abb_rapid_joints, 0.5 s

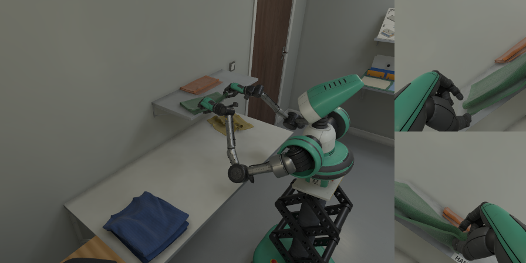R joints 64 21 -31 101 12 -67 31, 669 -103 404, 68 8 -73, 72 9 69, 0, tips 15 38 124, 15 61 125, 7 43 72, -10 41 64, -22 39 58. L joints 61 25 -25 104 18 -65 26, 664 144 408, 68 -10 -72, -72 11 -69, 16, tips 15 -25 125, 15 -69 126, 6 -44 74, -10 -40 66, -21 -39 60. Torso joints 261. Base. Camera -269 1285 1170, 55 -64 -53, -77 -64 -2
T_ROB_R: MoveAbsJ [63.6,21.2,-30.8,101.4,11.6,-67.3,31.2], vmax, fine, tool0;
T_ROB_R: g_MoveTo 0.0;
T_ROB_R: Set_thumb [14.7,37.7,124.0];
T_ROB_R: Set_index [15.4,61.2,125.1];
T_ROB_R: Set_middle [6.6,43.5,71.8];
T_ROB_R: Set_ring [-10.1,40.7,63.9];
T_ROB_R: Set_little [-21.6,39.5,57.7];
T_ROB_L: MoveAbsJ [60.7,25.4,-25.1,103.7,17.9,-65.4,26.0], vmax, fine, tool0;
T_ROB_L: g_MoveTo 16.0;
T_ROB_L: Set_thumb [15.3,-25.2,124.5];
T_ROB_L: Set_index [15.1,-68.8,125.7];
T_ROB_L: Set_middle [6.3,-43.8,74.2];
T_ROB_L: Set_ring [-9.6,-39.9,66.2];
T_ROB_L: Set_little [-21.5,-38.7,59.6];
Set_torso [261.1];
Set_base [0.0,0.0,0.0];

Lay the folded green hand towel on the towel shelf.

T_ROB_R: MoveAbsJ [62.7,20.8,-31.2,98.8,10.1,-63.3,31.3], vmax, fine, tool0;
T_ROB_R: g_MoveTo 0.3;
T_ROB_R: Set_thumb [16.1,48.3,121.1];
T_ROB_R: Set_index [17.3,51.3,121.9];
T_ROB_R: Set_middle [6.7,43.6,66.7];
T_ROB_R: Set_ring [-10.0,41.3,58.4];
T_ROB_R: Set_little [-21.0,40.3,53.1];
T_ROB_L: g_MoveTo 15.9;
T_ROB_L: Set_thumb [15.2,-25.4,124.5];
T_ROB_L: Set_index [15.1,-68.9,125.5];
T_ROB_L: Set_middle [6.2,-44.1,74.0];
T_ROB_L: Set_ring [-9.6,-39.8,66.2];
T_ROB_L: Set_little [-20.9,-38.9,58.8];
Set_base [0.1,0.0,0.0];
